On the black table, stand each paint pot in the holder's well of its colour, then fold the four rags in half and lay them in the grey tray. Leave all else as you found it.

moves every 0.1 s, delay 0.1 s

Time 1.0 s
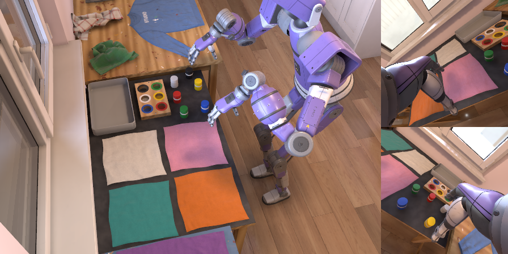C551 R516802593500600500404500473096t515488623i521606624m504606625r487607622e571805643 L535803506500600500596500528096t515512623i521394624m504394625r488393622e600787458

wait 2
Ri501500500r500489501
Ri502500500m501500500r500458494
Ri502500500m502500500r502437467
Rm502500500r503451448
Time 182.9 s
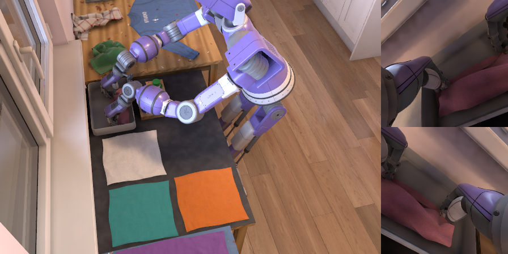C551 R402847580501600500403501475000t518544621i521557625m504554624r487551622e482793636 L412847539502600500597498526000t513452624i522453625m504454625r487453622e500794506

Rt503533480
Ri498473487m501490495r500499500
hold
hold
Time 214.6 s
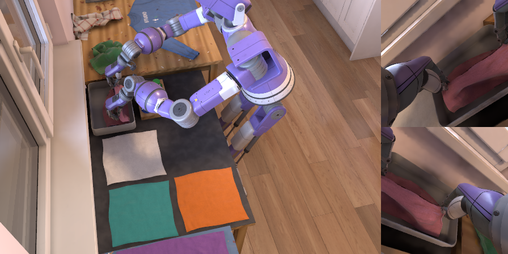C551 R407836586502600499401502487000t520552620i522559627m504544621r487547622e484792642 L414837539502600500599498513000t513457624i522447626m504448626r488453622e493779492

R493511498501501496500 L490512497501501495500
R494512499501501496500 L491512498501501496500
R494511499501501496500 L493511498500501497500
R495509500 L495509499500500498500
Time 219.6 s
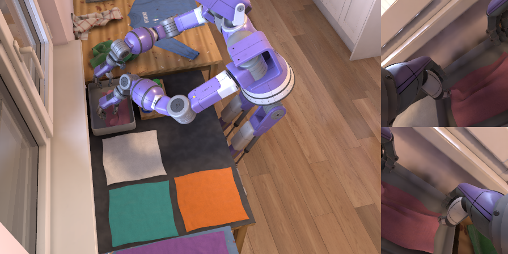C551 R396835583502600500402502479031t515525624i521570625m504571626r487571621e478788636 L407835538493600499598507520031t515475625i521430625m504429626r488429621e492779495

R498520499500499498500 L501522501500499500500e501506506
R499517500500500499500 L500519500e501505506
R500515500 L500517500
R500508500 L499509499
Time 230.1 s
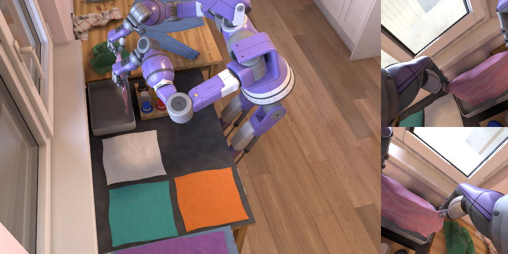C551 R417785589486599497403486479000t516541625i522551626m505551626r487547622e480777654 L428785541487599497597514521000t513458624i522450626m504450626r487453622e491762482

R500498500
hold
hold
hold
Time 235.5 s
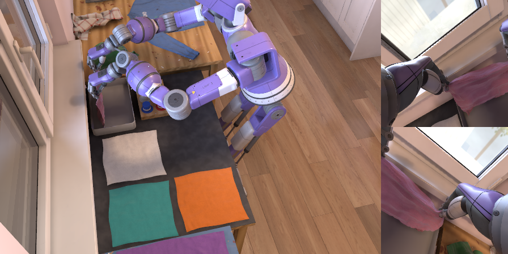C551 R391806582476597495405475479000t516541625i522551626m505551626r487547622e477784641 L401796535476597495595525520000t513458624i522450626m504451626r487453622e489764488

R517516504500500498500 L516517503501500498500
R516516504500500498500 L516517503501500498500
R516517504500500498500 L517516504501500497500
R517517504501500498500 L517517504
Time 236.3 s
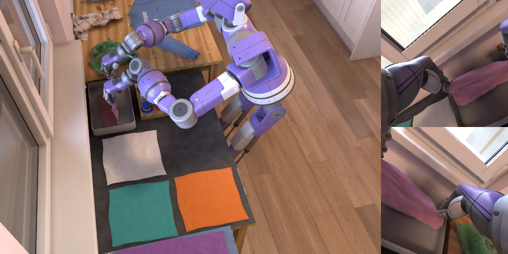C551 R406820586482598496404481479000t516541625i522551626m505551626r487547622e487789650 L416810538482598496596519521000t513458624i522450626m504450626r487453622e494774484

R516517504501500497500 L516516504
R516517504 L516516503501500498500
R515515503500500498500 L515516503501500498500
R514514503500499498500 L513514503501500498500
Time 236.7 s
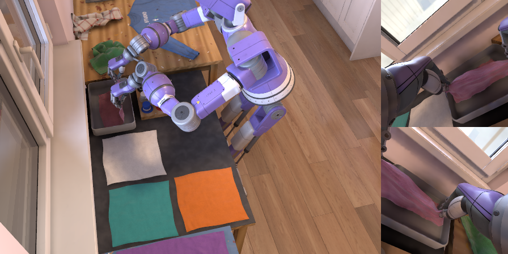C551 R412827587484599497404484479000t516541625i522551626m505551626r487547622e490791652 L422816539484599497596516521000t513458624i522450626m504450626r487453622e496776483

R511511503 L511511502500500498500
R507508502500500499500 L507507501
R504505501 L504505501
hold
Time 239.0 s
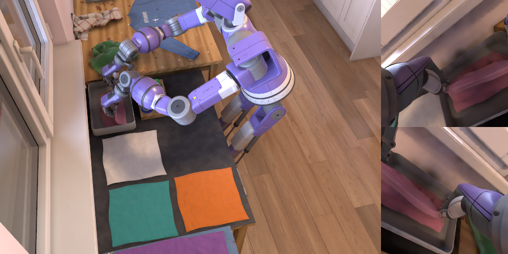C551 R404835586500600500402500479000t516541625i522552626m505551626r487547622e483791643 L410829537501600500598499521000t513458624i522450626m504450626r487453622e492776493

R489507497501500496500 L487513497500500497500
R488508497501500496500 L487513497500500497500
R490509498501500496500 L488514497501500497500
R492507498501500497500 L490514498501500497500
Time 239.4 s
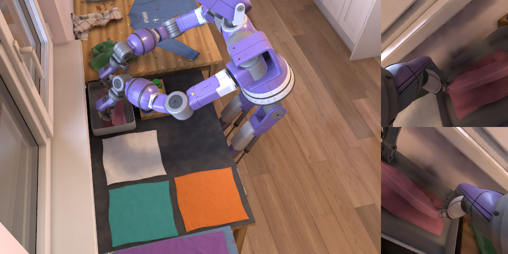C551 R401838585505600501402505479000t516541625i522552626m505551626r487547622e480790639 L406834536505600501598495521000t513458624i522450626m504450626r487453622e490776497

R494509498501500497500 L491516498
R494509499 L493515498500500498500
R495510500500500498500 L495514499500500498500
R497508499 L497511500
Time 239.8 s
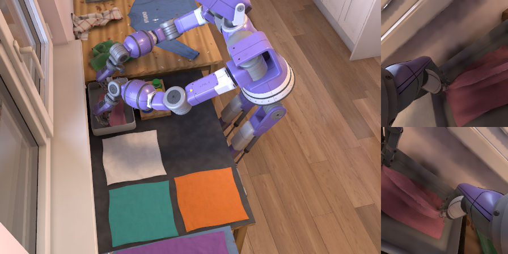C551 R398841585509600502403509479000t516541625i522552626m505551626r487547622e478789634 L402840535509600502597491521000t513458624i522450626m504450626r487453622e488776504

R499506500500500499500 L499508500500500499500
R500503500 L499505499
R500502500
hold
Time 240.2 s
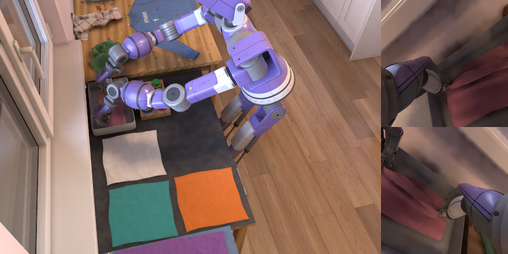C551 R398844584510599502403510479000t516541625i522552626m505551625r487547622e478790633 L402843535510599502597489521000t513458624i522450626m504450626r487453622e488776508

L500500500
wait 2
R498500500
R497500500 L499500500
R495499499 L497500499
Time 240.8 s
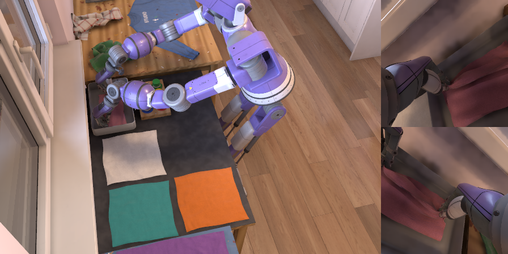C551 R397844584510599502403510479000t516541625i522552626m505551625r487547622e477789632 L402843535510599502597490521000t513458624i522450626m504450626r487453622e488776508

R494499498 L496499499
R494499498 L497499500
R496500499
R498500500 L499500500
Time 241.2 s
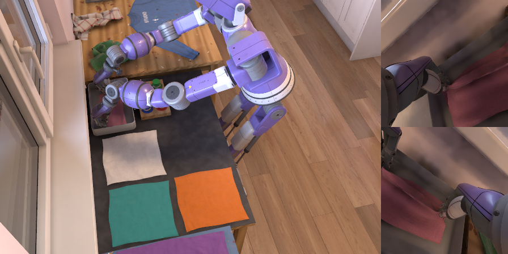C551 R395843584510599502403510479000t516541625i522552626m505551625r487547622e476789630 L400843535510599502597490521000t513458624i522450626m504450626r487453622e487775510

hold
hold
hold
R499500500t505540477i496475487m500489494r500502500 Lt507463479i496524487m501513492r500498500
R498500500t502517491i498496498m499503498r499512501 Lt505483491i498507496m500501496r500491500
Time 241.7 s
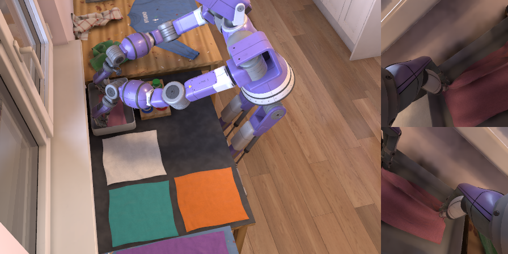C551 R395843584510599502403510479000t516541625i522552626m505551625r487547622e476789630 L400843535510599502597490521000t513458624i522450626m504450626r487453622e487775510

R497500499t499488499i499515501m499513500r499522501 L499500500t502507500i499488501m500488499r499479502
R496500499t499477500i499520500m500517500r499523500 L498500499500500501500t502517501i499484500m500484499r500485500
R495500499t500473500i499522498m500519500r501514499 L498499500t504520502i500482499m500484500r501491499
R495500499t500485500i499511498m500513500r501507499 L499499500t501513501i500490499m500492500r501495499
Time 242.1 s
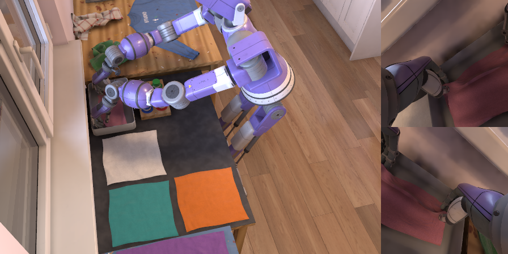C551 R393843583510599502403510479032t515523624i521571626m504568625r486572622e475788628 L400843535509600502597490521022t515471624i521435625m504434625r487435622e487775511

R495500499500500501500t500496500i500503499m500506500 L499499500t500504500i500497500r500496500
R495500499 L498500499t499499500m500501500
R495500499 L498500500i500502500
R496500499t500501500 L498499500t500499500i500501500
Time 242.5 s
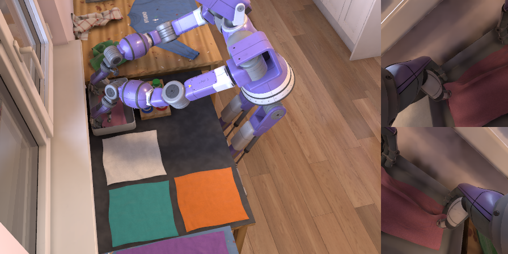C551 R391843583509600502403509479041t515519624i521574625m504575625r487574622e474787627 L399843535509600502597490521028t515475624i521432625m504432625r488432622e487775511

R496500499 L499499500500500501500
R495500499 L499500500
R496500499500500501500 L499500500
R497499499 Le498496500
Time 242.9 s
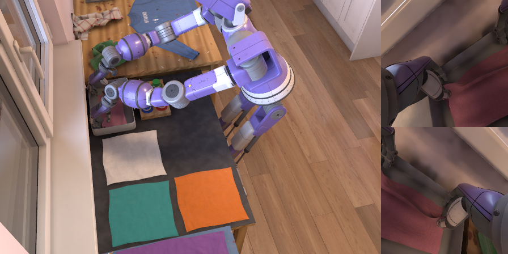C551 R389843583509600502403509479039t515520624i521574625m504574625r487574622e473786625 L399843535508600502597491521027t515474624i521432625m504432625r488432622e487775511

R498497500 L500497500
R499493500500500501500m500501501 L501494499500500501500
R501487500499500502500 L502488500500500502500
R503482500499500503500 L503483500499500503500
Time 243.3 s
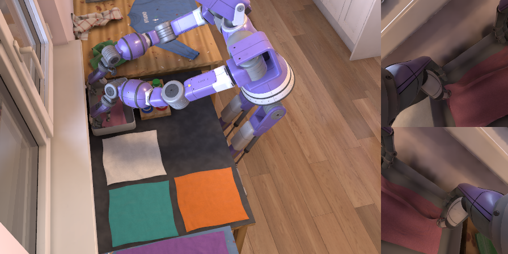C551 R389841582507600502403507479040t515520624i521574625m504575626r487574622e473786626 L399840534507600502598493521027t515474624i521432625m504432625r488431622e487774508

R505479501499500504500m500499500 L505479502499500504500
R506479502499500505500e504498518 L508479502499500505500
R508479503499500505500 L510479502499500505500
R509480502499500505500 L510480502499500505500
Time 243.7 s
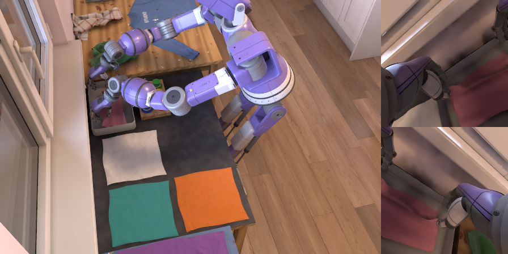C551 R390833583501600500402501479040t515520624i521574625m504574626r487574622e475786631 L401833535501600500598499521027t515474624i521432625m504432625r488431622e488774501

R510480502499500505500 L510481502499500505500
R509481502499500504500 L509482502499500504500e503495484
R507486502499500503500 L507486501499500503500
R505491501 L504490501
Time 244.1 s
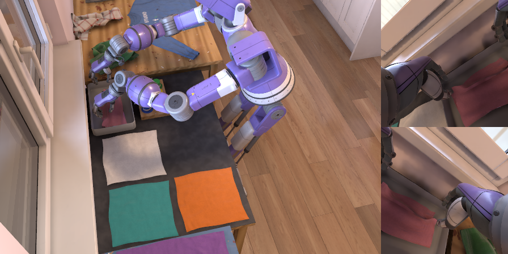C551 R394825584494600499402494479040t515520624i521574625m504574626r487574622e478786639 L405824536494600498598506521027t515474624i521432625m504432625r488431622e490772493

L502495500500500501500
L500498501
hold
hold
R502500496t500499500i500501500m500501500r500502500 L501500497t500503500i500497500m500496500r500497500
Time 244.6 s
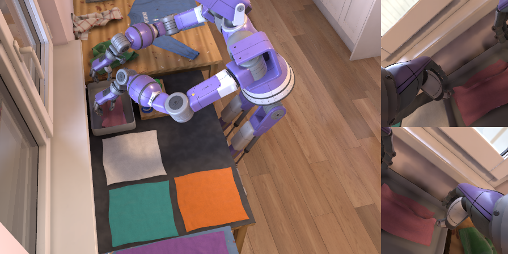C551 R395823584494600499402494479040t515520624i521574625m504574626r487574622e478786639 L405823536493600498598507521027t515474624i521432625m504432625r488431622e490772492

R504500492 L504500493t500507500i500493500m500492500r500493500
R508500485r500501500 L508501485
R511500478 L511501478
R516500469 L515501469m500499500
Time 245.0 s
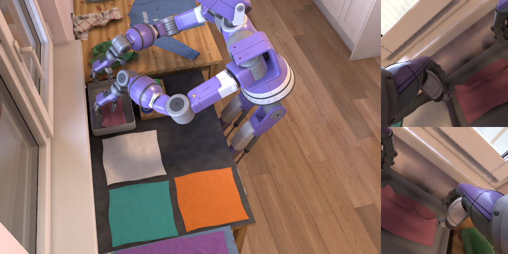C551 R397823580494600499402494479041t515519624i521575625m504575626r487576622e478788637 L407823532493600498598507521040t515480624i521426625m504425625r488425622e493773486

R519501463 L519501464500500499500
R521501460 L521501460e522497464
R521501459 L521500460e524495465
R522500458 L521500459e526495466
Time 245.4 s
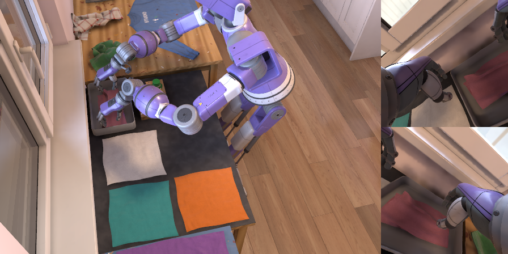C551 R405824565494600499402494479041t515519624i521575625m504575626r487576622e477791628 L415823517493600498598507521041t515481624i521425625m504425625r488425622e501772472

R522500458 L522501458500500499500e528495468
R522501459 L521501459
R521500459e499502471 L520500460
R522501457e500501468 L521501459500500499500
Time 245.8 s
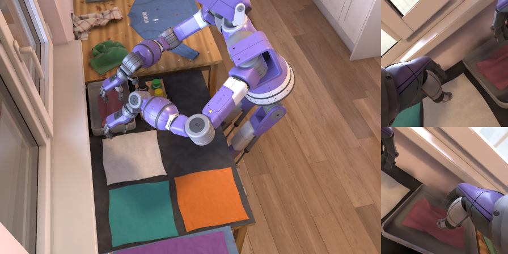C551 R412824550494600499402494479041t515519624i521575625m504575626r487576622e477793619 L422824502494600498598506521041t515481624i521425625m504425625r488425622e510771463

R521500459e501501468 L521501459
R523502458500500499500e503502466 L522502458
R522504459e504501465 L522504459501500499500
R521510461500500498500e507501466 L520510461501500498500
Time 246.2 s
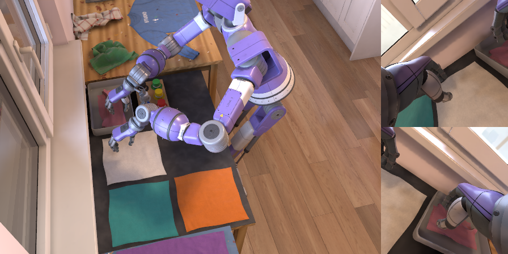C551 R422824530494600499402494479041t515519624i521575625m504575626r487576622e478794603 L432824483495600498598506521041t515481624i521425625m504425625r488425622e526767451

R518516465500500498500e508501469 L518516465501500497500
R515520472501500497500 L515520472500500497500
R512519479501500497500 L512519479500500497500
R508514487 L508515487
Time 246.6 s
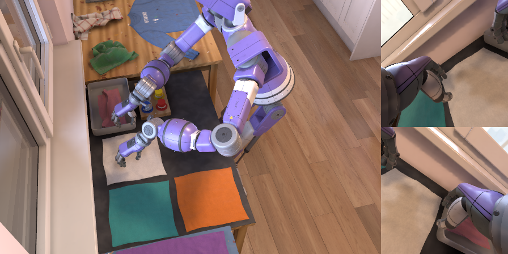C551 R429831517498600500402498479041t515519624i521575625m504575626r487576622e481794592 L439831470498600499598502521041t515481624i521425625m504425625r488425622e533766447

R504509493e499498495 L504509492500500499500
R502505497
hold
hold
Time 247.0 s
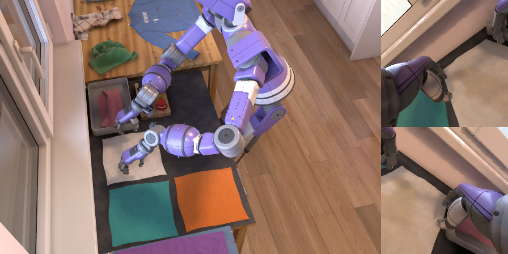C551 R431834514499600500402499479041t515519624i521575625m504575626r487576622e481794590 L441834467500600500598500521041t515481624i521425625m504425625r488425622e534766447

L500500500
hold
R499501500 L500502500
R499503500 L500503500
R499507500 L500507501
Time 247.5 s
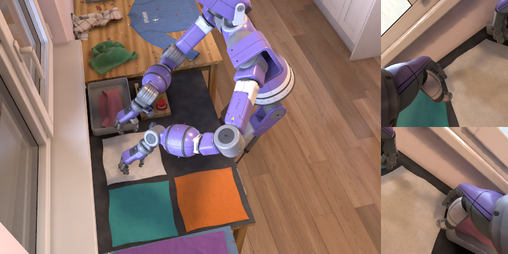C551 R431835514499600500402499479041t515519624i521575625m504575626r487576622e481794591 L441835467500600500598500521041t515481624i521425625m504425625r488425622e534766447

R500510500 L500510501
R499514500 L500514501
R499516500 L499516500
R499518500500499499500e499500502 L500518501501499500500
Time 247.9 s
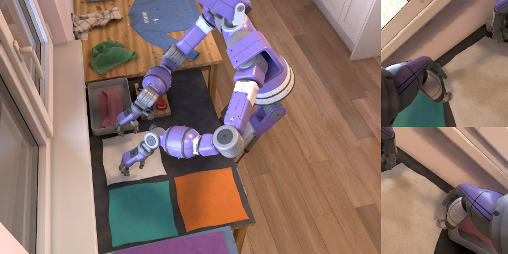C551 R431840514499600500402499479041t515519624i521575625m504575626r487576622e483795590 L441840467500600500598500521041t515481624i521425625m504425625r488425622e533769448

R499517501e495496503 L500517501
R498515502e496497503 L500515501
R499512501 L499512500
R499508501 L500508500
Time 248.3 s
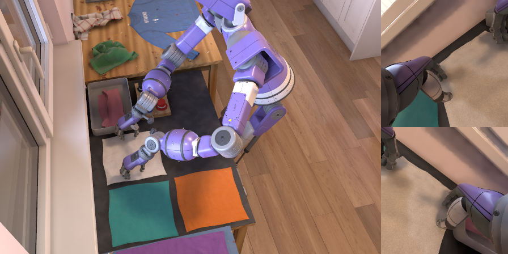C551 R430846514500600500402500478041t515519624i521575625m504575626r487576622e481794591 L441846467500600500598500522041t515481624i521425625m504425625r488425622e532771450

R500505500 L500505500
L500502500
R500501500
hold
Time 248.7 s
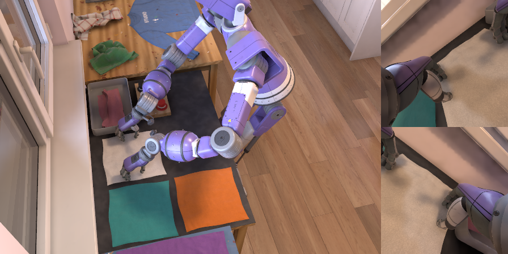C551 R430848514500600500402500478041t515519624i521575625m504575626r487576622e482795591 L441847468500600500598500521041t515481624i521425625m504425625r488425622e532772450

hold
R500501500 L500501500
R500502500 L500502500
R500503500 L500503500
R500503500 L500503500
R500503500 L500503500
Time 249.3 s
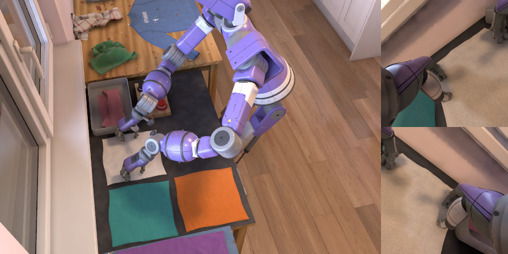C551 R430848514500600500402500478041t515519624i521575625m504575626r487576622e482795591 L440848468500600500598500521041t515481624i521425625m504425625r488425622e531773450

R501503500 L500504500
Rm500501500 L500504500
R500504500 L500505500
hold
hold
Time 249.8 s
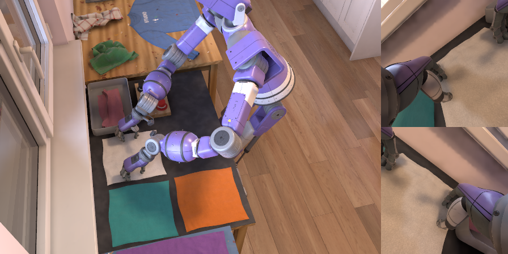C551 R430848514499600500402499478041t515519624i521575625m504575625r487576622e482795590 L440849468500600500598500522042t515482624i521426625m504425625r488425622e531773451

Li500499500m500500501
R500503500 L501504500500500499500
R500503500500500499500 Lt501500501
hold
L501504500500500499500
hold
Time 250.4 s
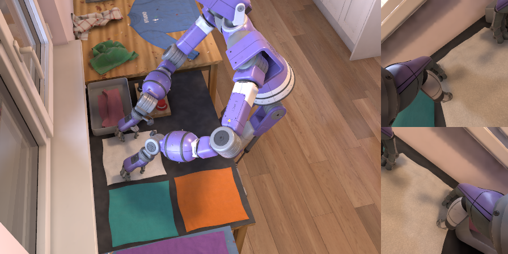C551 R430848514500600500402500478041t515519624i521575625m504575625r487576622e482795590 L440848468500600500598500522042t515481625i521425625m504425625r488425622e531773451

L501503500t501500500
hold
Ri500500501 Lm501499500
hold
Rt501499501
L500503500
Ri500501500m499501500 L500504500m500500501
L500505500t500501499
R500505500t501499500m500501500
Rm501500500
